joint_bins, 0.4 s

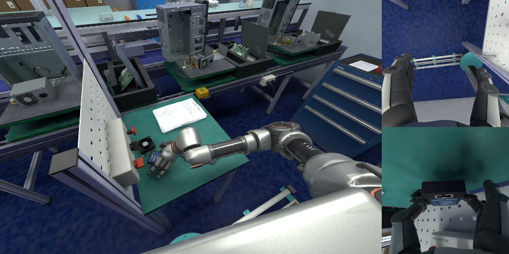R joints 56 30 -92 121 36 -54 -60, 482 45 55, 24 57 -78, -92 38 0, 58, tips 0 -40 145, 23 80 144, 0 35 146, -23 81 143. L joints 2 118 21 109 124 -101 117, 421 521 466, 0 0 -100, 0 -100 0, 126, tips 0 76 145, 23 -74 147, 0 -74 147, -23 -74 147. Torso joints 640. Base. Head -14 48. Camera 126 -19 646, 65 -16 -74, -24 -97 0

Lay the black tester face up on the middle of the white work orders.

128 131 141 110 130 128 143 87 128 128 128 128 127 128 128 128 128 128 124 130 128 128 128 128 128 128 128 255 128 128 128 128 128 128 128 128 128 128 128 128 128 128 128 128 128 128
